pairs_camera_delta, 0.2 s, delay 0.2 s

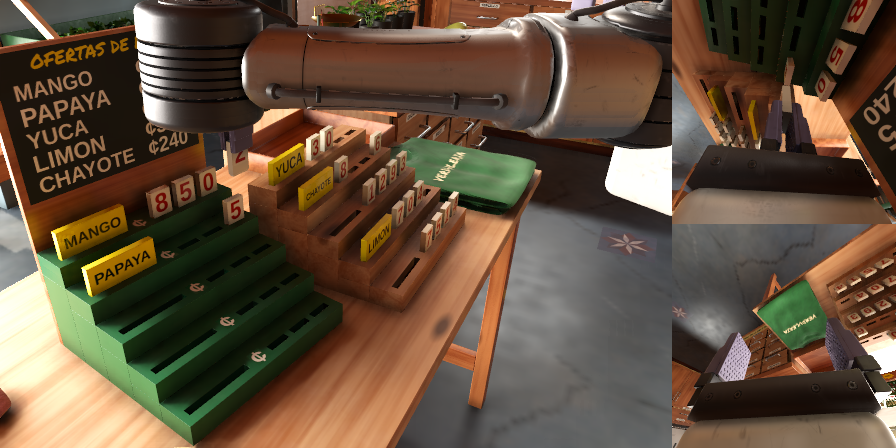R 461 -389 989, -1 87 49, -78 30 -54, 94. L -149 -125 848, -1 87 50, -81 -30 51, 9. Camera 573, 1 -87 -49

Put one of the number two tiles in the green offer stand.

R: position x=+0 y=+0 z=+0 rotation rx=+0.0 ry=+0.1 rz=+0.0 | L: position x=-40 y=+67 z=-9 rotation rx=-0.4 ry=+0.7 rz=+0.6 grip=-9
